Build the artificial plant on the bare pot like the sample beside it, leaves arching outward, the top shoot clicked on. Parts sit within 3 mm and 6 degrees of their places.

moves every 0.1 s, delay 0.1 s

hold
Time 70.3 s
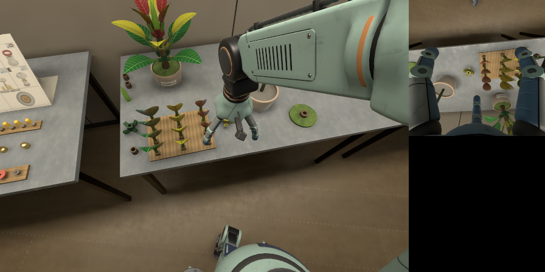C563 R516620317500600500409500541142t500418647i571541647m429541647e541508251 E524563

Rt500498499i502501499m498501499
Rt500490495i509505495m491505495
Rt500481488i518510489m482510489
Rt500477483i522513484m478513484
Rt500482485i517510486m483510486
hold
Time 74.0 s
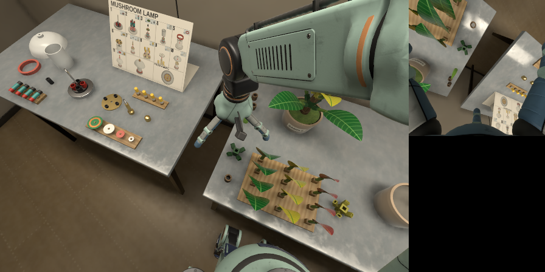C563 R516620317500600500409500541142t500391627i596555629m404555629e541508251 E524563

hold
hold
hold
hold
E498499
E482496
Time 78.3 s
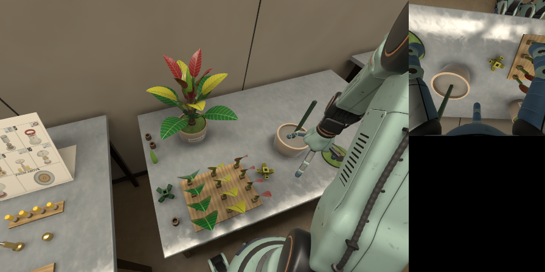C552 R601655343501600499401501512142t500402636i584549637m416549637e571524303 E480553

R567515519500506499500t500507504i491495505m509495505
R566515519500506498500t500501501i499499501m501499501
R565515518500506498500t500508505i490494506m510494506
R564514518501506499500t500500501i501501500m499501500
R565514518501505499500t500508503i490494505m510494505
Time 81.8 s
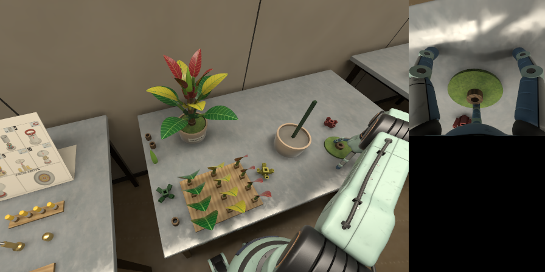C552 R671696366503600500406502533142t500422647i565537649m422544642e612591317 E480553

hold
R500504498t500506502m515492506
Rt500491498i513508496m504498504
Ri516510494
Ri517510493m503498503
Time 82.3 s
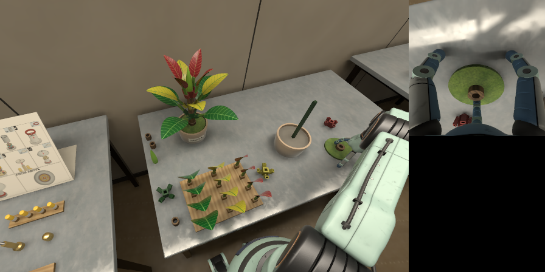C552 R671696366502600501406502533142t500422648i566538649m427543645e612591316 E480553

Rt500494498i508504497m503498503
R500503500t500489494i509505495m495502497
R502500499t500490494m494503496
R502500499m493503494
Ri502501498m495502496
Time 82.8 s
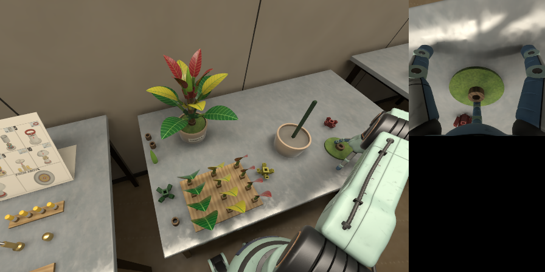C552 R671696366502600500406502533142t500409641i579546642m422546642e612591316 E480553

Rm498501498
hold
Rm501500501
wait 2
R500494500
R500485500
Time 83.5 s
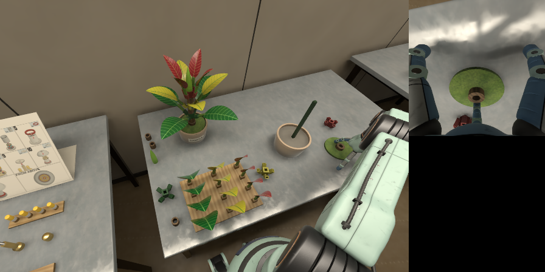C552 R671696366503600499406503533142t500408641i579546641m420546641e612591316 E480553

R500478500
R500477500
R500481500
R500487500
R500493500
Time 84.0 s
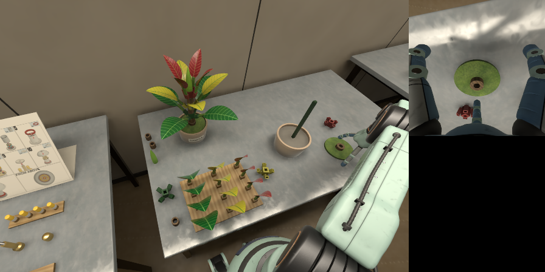C552 R671685366503600500406503533142t500408641i579546641m420546641e611582316 E480553

hold
hold
hold
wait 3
R490494497500500501500
R478488495499500502500
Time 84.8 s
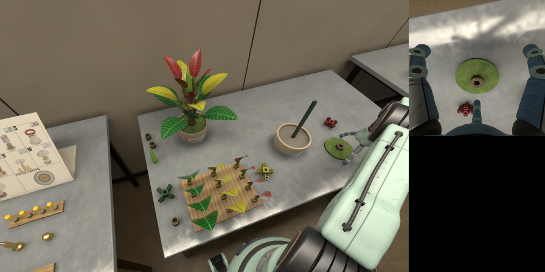C552 R671684366503600499406503533142t500408641i579546641m420546641e610579316 E480553

R467483494499500502500
R462486493499500503500
R467499493
R478513495500500502500
R489516498
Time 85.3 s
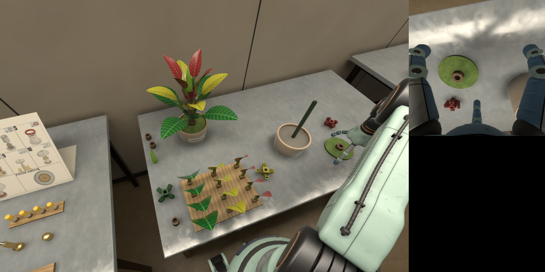C552 R654680362499600498406500533142t500408641i579546641m420546641e603565317 E480553

R496512499
R499506500
R500502500
hold
hold
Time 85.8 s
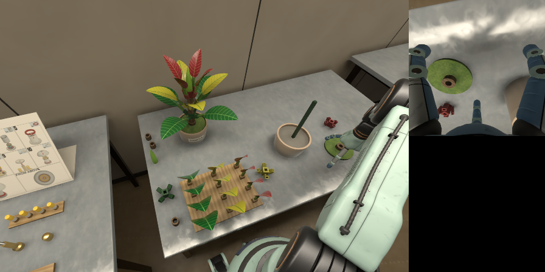C552 R652684362498600499405499533142t500408641i579546641m420546641e603567318 E480553

hold
R506500509
R513500518
R516501523
R515501523
R511500517500500500500
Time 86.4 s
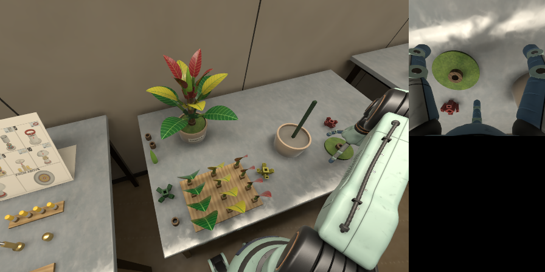C552 R658684371498600498405498533142t500408641i579546641m420546641e606578319 E480553

R507500510
hold
hold
hold
hold
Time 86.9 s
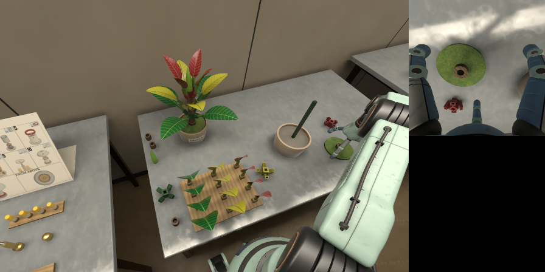C552 R660684373498600498406498533142t500408641i579546641m420546641e607582320 E480553

hold
R500511501
R501521501
R501524500
R500522500i499499501m503498502
R500517500t500504502i494497503m507495504
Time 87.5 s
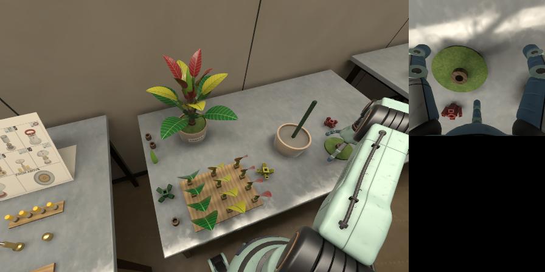C552 R660692373498600498406498533142t500408641i579546641m420546641e607590320 E480553

R500513500t500505503i496497503m506496504
R500507501t500510505i496498503m505497503
R500503501t500503502i497499502m503498502
R501500501t500502502i496498503m503498502
Rt500496498i499499500m501500500
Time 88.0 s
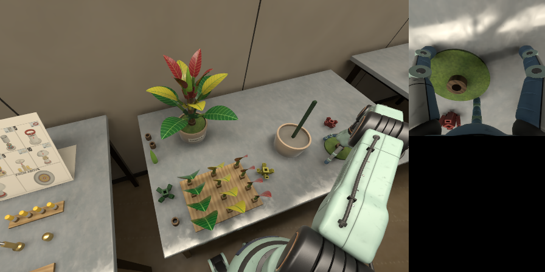C552 R660697374498600498406499533142t500415645i574543644m427542645e608593321 E480553

R501500500t500502500i494496502m506497502
R501500500t500507502i489493504m512493504
R501500501t500514505i482490506m518489506
Ri486492505m515490506
Rt500513505i491495502m512489503
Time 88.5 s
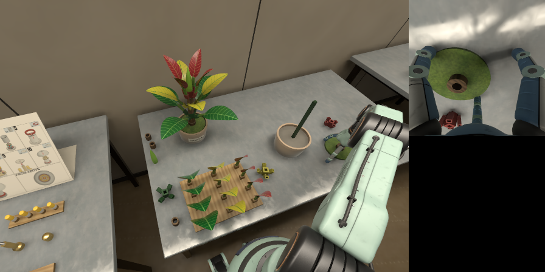C552 R661697374498600498406499533139t500416645i561535650m434542647e608594320 E480553

Rt500510504i500500499m506489502
R500499500t500507503i506503498m502490501
R500489500t500506502i507504498m501491501
R498475500t501505502i506504498m502493501
R491461502500501500500i504503499m503494502
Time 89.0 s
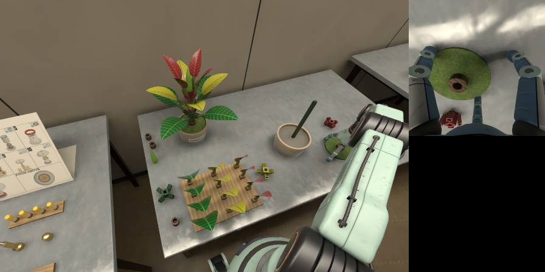C552 R661693374498600498406499533141t500416646i562535649m431542646e607589320 E480553

R483453504500503500500t500504502i503502499
R475448506501504501500i503501499m503495502
R469445506501504501500i502501499
R467445506500504501500t500504501
R466444508500505501500m504496501
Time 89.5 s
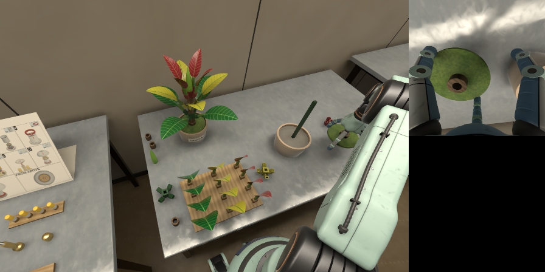C552 R648667376498600500408498538142t500416646i566538648m430541646e597561320 E480553

R466444508500506501500
R466444509500506501500
R466445510500506501500
R466446511500506501500
R466445512499507501500
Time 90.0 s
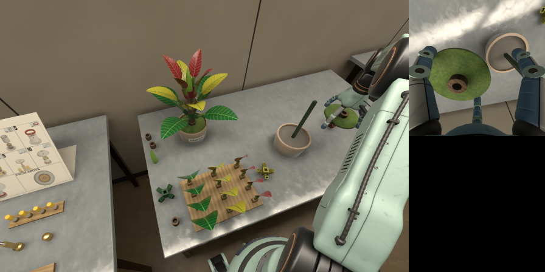C552 R630637381497600501412497548142t500416645i566538647m431542645e583541315 E480553

R466447512499508501500i501500500
R466447513499508500500
R468451513499508500500
R471464512499508500500
R476478511498507500500
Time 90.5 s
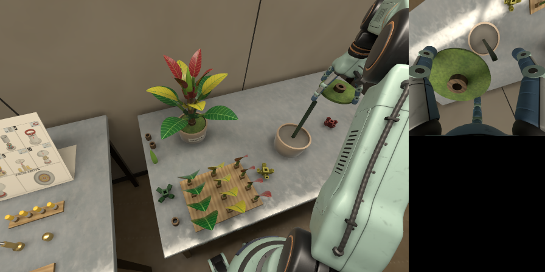C552 R612609388498600500421498561142t500416645i567538647m431542645e572533313 E480553

R485494507499504500500
R494506503
R499507500
hold
hold
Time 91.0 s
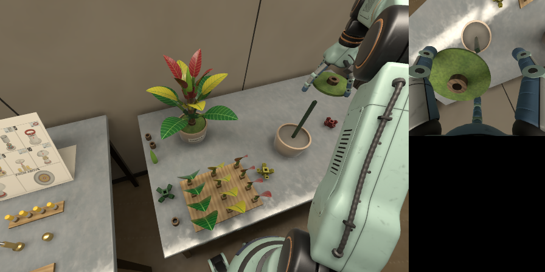C552 R607608390498600499424499565142t500416645i567538647m431542645e570533314 E480553

hold
hold
R493506495
R485511489499500500500
R481513486498500499500
R481515485
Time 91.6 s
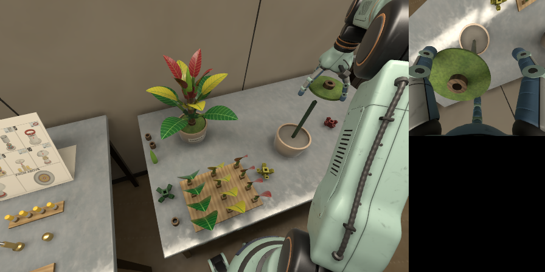C552 R601611386498600498424500565142t500416645i567538647m431542645e567529311 E480553

R482516485499500499500
R483515487
R489513492499500500500
R496513497
R500513500
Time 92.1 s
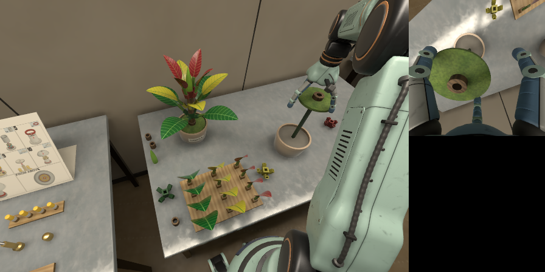C552 R595619381499600497424502565142t500416645i567538647m431542645e563526309 E480553

R500511500
R500509500
R500507500
R500504500
R500502500
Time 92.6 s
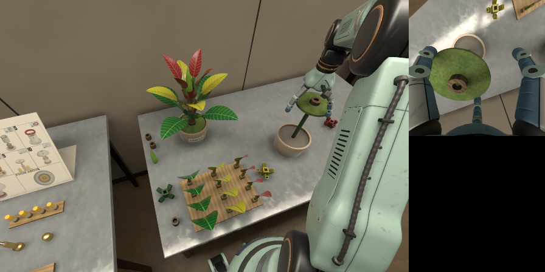C552 R594624381499600496424501565142t500416645i567538647m431542645e564527310 E480553

hold
hold
R499508500502500495500
R499517500503500490500
R499522500504500487500
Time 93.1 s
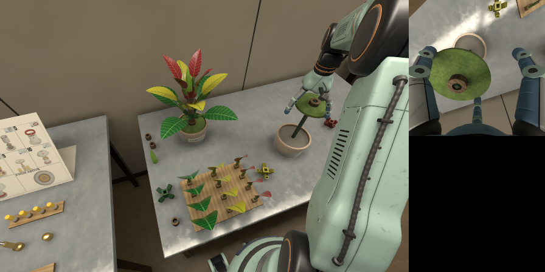C552 R595628381506600499424505565142t500416645i567538647m431542645e562527310 E480553

R499524500505500487500
R499529500504500490500
R499535500503500493500
R500539500
R500539500
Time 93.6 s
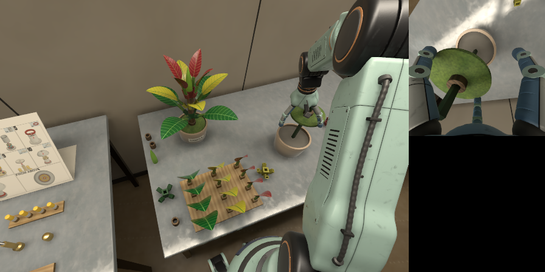C552 R595645381522598504426514565142t500416645i567538647m431542645e559530314 E480553

R500539500
R500539500
R500539500
R500539501
R500535501
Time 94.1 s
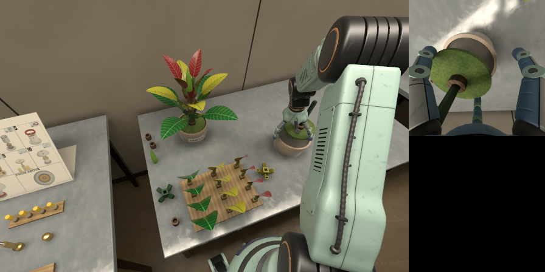C552 R595666381522598504426514565142t500416645i567538647m431542645e562541323 E480553

R500530500
R500522500
R500515500t500503501m502497501
R499507500t500501500m501499500
Rt500499500i501501500m500501500
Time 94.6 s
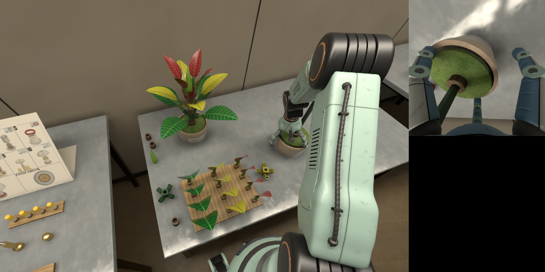C552 R594676381522597505426513566142t500415645i567538647m430542645e563547328 E480553

R499501500t500497499i503502500m498502501
R499500500t500495498i505503499m496503500
R499500500t500492494i509505495m490506495
R499500499t500496497m491505494
Rt500500499m492504495
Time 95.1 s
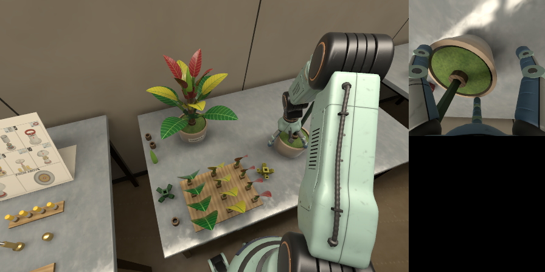C552 R594677381522597505426513565142t500408641i575543644m422546642e562547327 E480553

Ri503502498m498500499
Rt500502501m501499501
Rm503498502
R499498500
R497487500
R492476498500501500500i499500501
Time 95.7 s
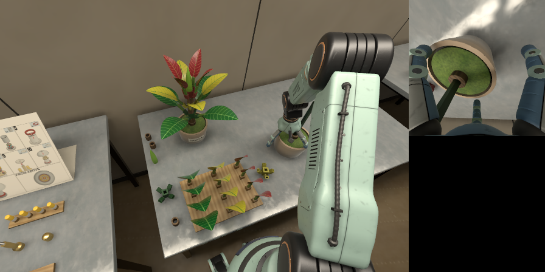C552 R594676380522598504425513565142t500410642i578545642m422545642e562546326 E480553

R481469494502504500500t500503502i494497503m505497503
R469468490504508501500t500504503i495497503m504497503
R456472485506512502500t500504503i495497503m504497503
R446477480507516502500t500509503i492495502m508495503
R441479478508518503500t500507502i499500500m501500501
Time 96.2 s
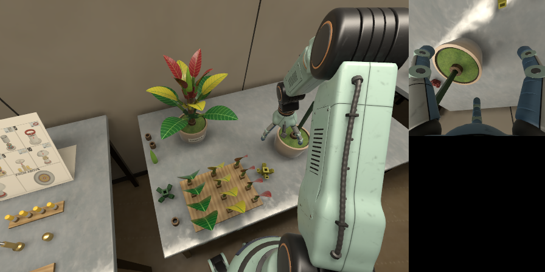C552 R577660375521597509435507576142t500414645i573542645m426543645e550530315 E480553

R440480478508519504500t500504501i495497502m506497503
R441481479508518504500t500499501i495497501m506497501
R441480479508518504500t500507501i489493501m512493501
R442480479508518505500t500512501i490494500
R440480478508518506500t500511499i491495499m509495499
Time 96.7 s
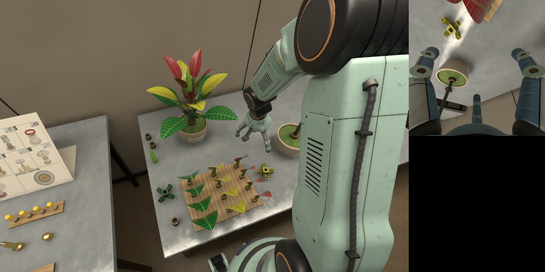C552 R545649364520596518465490593131t500423647i562535647m437536647e536518299 E480553

R441481478507518506500t500508499i492495499m509495499
R441481478507518506500t500506500i493496500m509495500
R440481479507518506500t500506500m509495500
R440481479507518506500t500507500i491495500m509495500
R440480478508518507500t500508500i490495500m509495500
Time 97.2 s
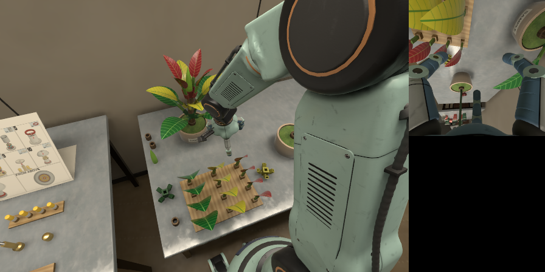C552 R513638352518595525500474597104t500436647i551529647m450529647e528512286 E480553

R439480478508518508500t500509500i490494500m508495500
R440480479507517508500t500509500i491495500m504497500
R440481479507517508500t500508500i492495500m508495500
R439483481507518508500t500508500i495497500m509495500
R438487485507518509500t500509500i492495500m511494500
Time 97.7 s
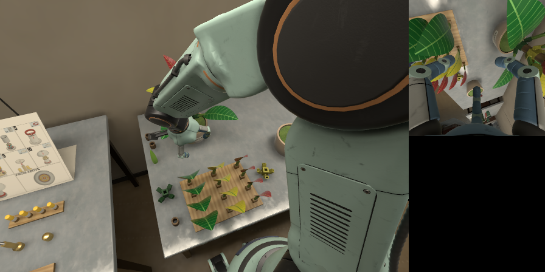C552 R481627341515593534535463586077t500449647i538522647m460523647e519512279 E480553

R439497496507518510500t500511500i495498500m509495500
R440509508507517511500t500512500i495497500m505498500
R447522522506514511500t500512500i495497500m505498500
R456532533505511510500t500506500i495497500m503498500
R467538540504509509500t500501500i498499500m501499500
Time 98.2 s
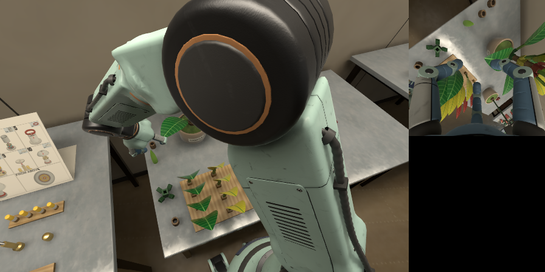C552 R449631345511591541566462566053t500466647i530518647m471517647e500524286 E480553

R474542544503507508500t500505498i494496498m506496498
R477544546503505508500t500502500i499499500m501499500
R478545547503505508500t500506498i494496498m506497498
R478544547502505508500t500499501i501501501m498501501
R479545547502505507500
